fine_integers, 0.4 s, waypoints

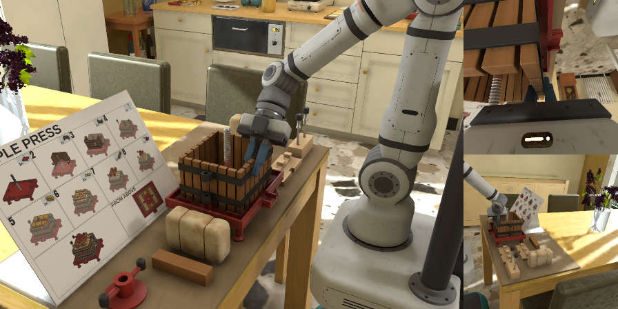R 333 151 149, 1 67 -74, -100 1 -1, 12. Camera -9 914 625, 40 -79 -46, -89 -46 0
33315,15125,14897,-17809,17973,6779,1187

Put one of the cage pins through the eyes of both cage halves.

33306,15129,15565,-17938,18034,6628,2587
